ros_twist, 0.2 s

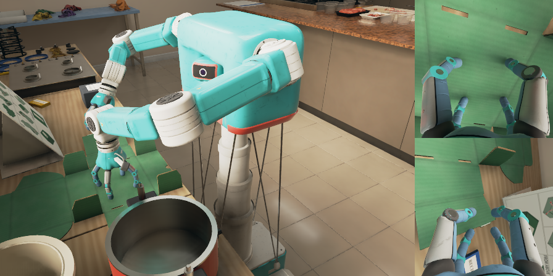R 456 -203 74, 54 29 -79, 58 -81 10, 40, tips 0 -27 123, 26 0 123, 0 27 123, -35 0 125. L 459 75 15, 0 0 -100, 53 85 0, 96, tips 0 55 123, 56 0 123, 0 -54 123, -54 0 123. Base. Camera 563 896 607, -39 -77 -50, -88 47 -4

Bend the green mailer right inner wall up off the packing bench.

right_twist: {linear: {x: -0.017, y: 0.140, z: 0.157}, angular: {x: -0.05, y: -0.09, z: 1.32}}
right_gripper: {position: 0.040}
right_thumb: {thumb_x: 0.000, thumb_y: 0.000, thumb_z: 0.000}
right_index: {index_x: 0.000, index_y: 0.000, index_z: 0.000}
right_middle: {middle_x: 0.000, middle_y: 0.000, middle_z: 0.000}
right_ring: {ring_x: 0.019, ring_y: 0.000, ring_z: -0.008}
left_twist: {linear: {x: -0.002, y: 0.001, z: 0.000}, angular: {x: 0.00, y: 0.00, z: 0.00}}
left_gripper: {position: 0.095}
left_thumb: {thumb_x: 0.000, thumb_y: 0.000, thumb_z: 0.000}
left_index: {index_x: -0.006, index_y: 0.000, index_z: -0.002}
left_middle: {middle_x: 0.000, middle_y: 0.000, middle_z: 0.000}
left_ring: {ring_x: 0.000, ring_y: 0.000, ring_z: 0.000}
cmd_vel: {linear: {x: 0.000, y: 0.000}, angular: {z: 0.00}}
